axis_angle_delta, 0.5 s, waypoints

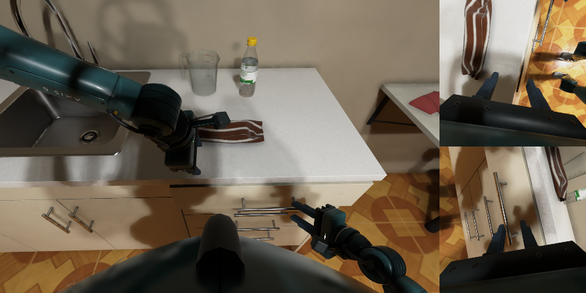R 361 -212 851, 73 46 -50, 56 0 83, 31. L 419 56 1020, 33 -17 -93, -94 1 -34, 60. Base. Head 0 48. Camera 108 0 1403, 67 0 -74, 0 -100 0

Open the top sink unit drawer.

right position: -0.3 0.7 -2.8; rotation: 0.00 -1.00 -0.02 4.5
left position: 0.0 0.0 0.0; rotation: -0.16 -0.99 -0.01 0.4
base: 0.1 0.0 0.0
head: 0.0 -0.1
